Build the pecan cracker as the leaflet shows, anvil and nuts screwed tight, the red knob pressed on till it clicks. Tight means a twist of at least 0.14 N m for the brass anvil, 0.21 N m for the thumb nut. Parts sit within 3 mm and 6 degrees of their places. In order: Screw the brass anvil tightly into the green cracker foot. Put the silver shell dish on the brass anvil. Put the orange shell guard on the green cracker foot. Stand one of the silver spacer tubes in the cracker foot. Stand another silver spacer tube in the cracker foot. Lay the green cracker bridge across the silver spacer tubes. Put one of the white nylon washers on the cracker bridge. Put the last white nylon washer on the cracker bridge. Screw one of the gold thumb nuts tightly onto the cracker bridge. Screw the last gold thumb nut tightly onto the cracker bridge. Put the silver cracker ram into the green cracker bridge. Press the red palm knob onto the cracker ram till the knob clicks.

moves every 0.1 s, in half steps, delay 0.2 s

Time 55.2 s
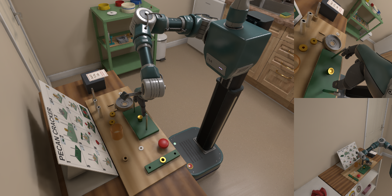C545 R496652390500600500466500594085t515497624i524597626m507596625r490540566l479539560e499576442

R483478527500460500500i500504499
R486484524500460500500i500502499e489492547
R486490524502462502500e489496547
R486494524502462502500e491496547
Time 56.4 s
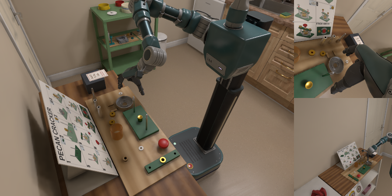C545 R485642406500600499408500538096t515488623i524606624m507606625r490540566l479539560e495565474

R486500524500460500500
R485502526500460500500
R485506526500462502500
R483508525500462502500e513514565
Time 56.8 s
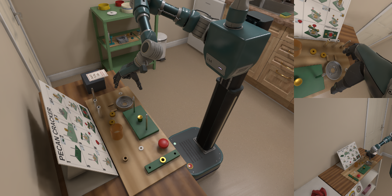C545 R481642411500600500401500510096t515488623i524606624m507606625r490540566l479539560e496566487

R483516525500460500500e514516566
R485526526500462500500
R488546522500466500500
R489564518500470502500
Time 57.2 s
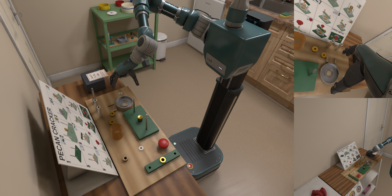C545 R477644417500600500402500482096t515488623i524606624m507606625r490540566l479539560e498569501

R494582511500482502500
R499588504e487564502
R502578498e487560494
R502560498500500500500
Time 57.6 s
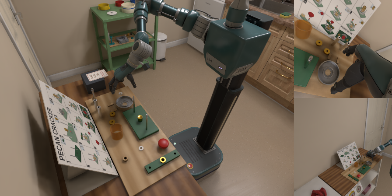C545 R475657421500600500408500462096t515488623i524606624m507606625r490540566l479539560e499577508

R504532499
R504512501
hold
hold
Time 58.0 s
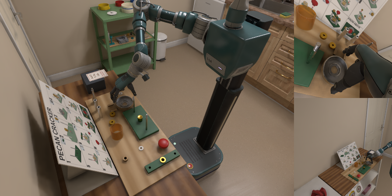C545 R475670421500600500408500461096t515488623i524606624m507606625r490540566l479539560e497586506

R502498498
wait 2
R500496498
hold
R502498498
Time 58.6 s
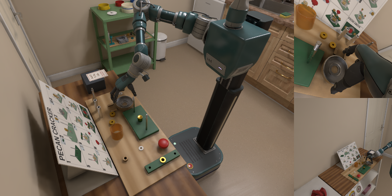C545 R475670421500600500408500461096t515488623i524606624m507606625r490540566l479539560e497586506

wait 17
R502502498
R503516494
R501532492
R501540492
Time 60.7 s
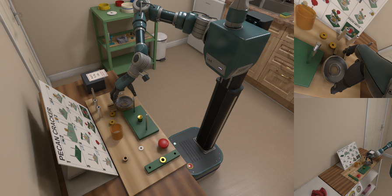C545 R475670421500600500408500461096t515488623i524606624m507606625r490540566l479539560e497586506

R503536496
R504520501
hold
hold
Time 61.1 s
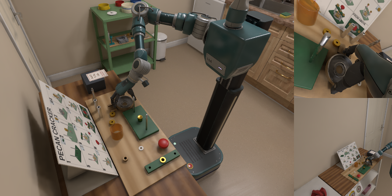C545 R474678419500600500408500461096t515488623i524606624m507606625r490540566l479539560e495590503

R502500498
hold
hold
hold
hold
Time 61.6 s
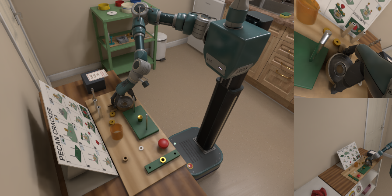C545 R474678420500600500408500461096t515488623i524606624m507606625r490540566l479539560e495591503

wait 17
Rt500506501i500494501m500498500
Rt500509501i500490501m500495500
Rt500509501m500495500
Rt500502500i500498500m500495500
Rt500501501m500495500
Rt500505501i500495501m500499500
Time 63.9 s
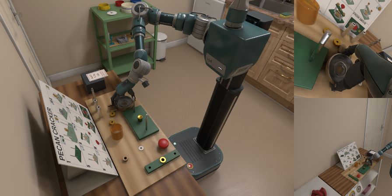C545 R474678420500600500408500461092t515494624i524599625m507602625r490540566l479539560e495591503

Rt500513502i500492502m500497501r500500498l500501499
Rt500519502i500490502m500495501r500500497l501500497
R502494498t500519502i499489502m500492501l501501497
R502472498i499489501r500500497
R502444498t501518502r500500497l501501497
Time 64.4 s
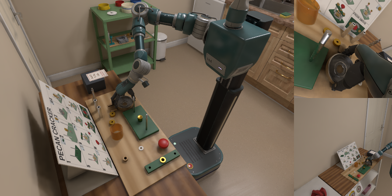C545 R475678420500600500408500461090t515495624i524599625m507601625r490541565l479539558e495591503

R504416499
R504400501r500500497l500500498e516448523
R504394499l500500498e517446517
R505396495r500501497l500500498e517450517
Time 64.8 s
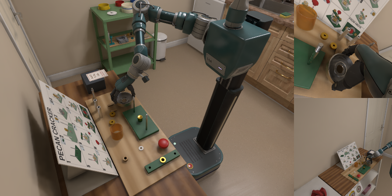C545 R475668420500600500408500461089t515495624i524598625m507600626r490540561l479540555e497586506

R513398484500494500500e515454507
R523402472500490500500r500501498l500501498e511454496
R538420448500482500500e501458474
R552444428502476500500e492464456
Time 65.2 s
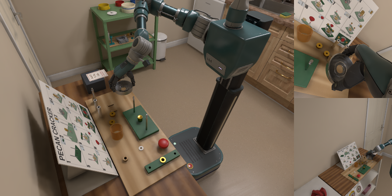C545 R475647419500600500408500460089t515495624i524598625m507600626r490541558l479540553e500575509

R560468413500470500500r500501499l500501499e487472439
R565488410500468500500
R562514414500470500500
R557536423500474500500
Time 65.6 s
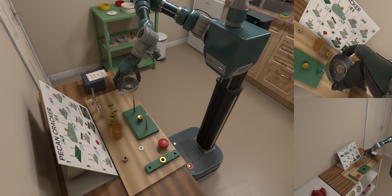C545 R485635405500600500416500446089t515495624i524598625m507600626r490542557l478541551e499567500

R543562445500482500500
R526580466498488500500
R513590486
R505590497e486552479
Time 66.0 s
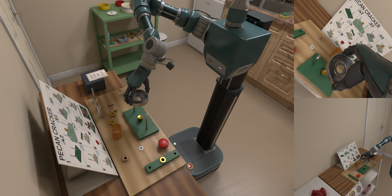C545 R496641390500600501427500431089t515495624i524598625m507600626r490542556l478542551e495569485

R502580500
R504562499
R504536499
hold
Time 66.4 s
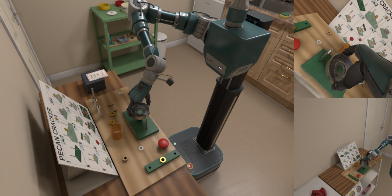C545 R497660388500600500429500429089t515495624i524598625m507600626r490542556l478542551e491579480

hold
hold
R502502500501500504500
R502506502503500507500
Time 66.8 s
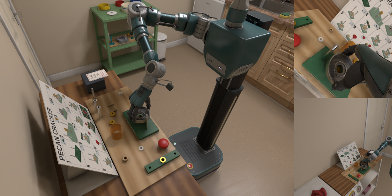C545 R497664388500600500429500429089t515495624i524598625m507600626r490542556l478542551e491583479

R504510503503500505500t502518502m500493500r499501499
R504510501
R502512500
R502514500
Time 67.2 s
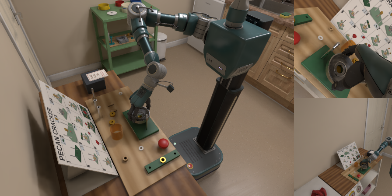C545 R497666389497600501429499429089t515495624i524598625m507600626r490543556l478542551e491583478

R502522498
R502532498
R502532498
R502522500
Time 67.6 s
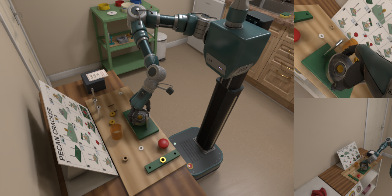C545 R497670389497600501429499429089t516495624i524598625m507600626r489543556l478542550e490586477

hold
hold
R504500499t499518501
hold
